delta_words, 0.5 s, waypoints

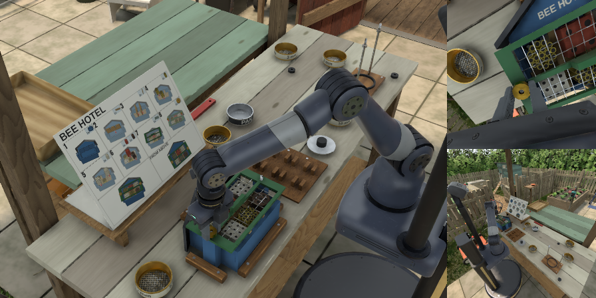R -31 1000 789, -1 100 1, 70 0 71, 27. Base. Camera 1139, 0 67 74, 100 0 0

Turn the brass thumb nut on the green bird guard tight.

R away 1 cw 62 tipleft 1 close 3 B500500500
